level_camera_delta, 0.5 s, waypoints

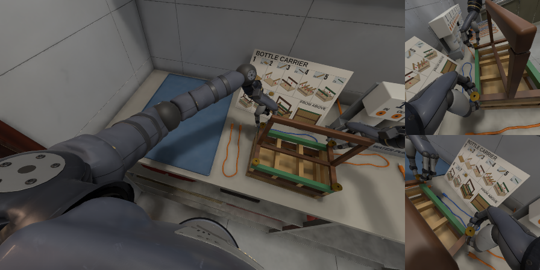R 504 507 317, -27 96 -1, -5 0 100, 17, tips 14 31 124, 24 64 126, 6 62 125, -10 40 61, -21 40 55. L 252 506 411, -1 96 -28, -100 -1 0, 18, tips 16 -31 124, 24 -64 125, 7 -63 125, -9 -40 60, -21 -39 54. Base. Head 25 55. Camera 644, 0 82 57, 100 0 0

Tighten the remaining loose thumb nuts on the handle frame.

R499500501501552501485t503511497i499494498m500496498r500501496l500500497 L500500500500551500486t499490498i499506498m499506499r500499497l500499498 B500500500 E501499
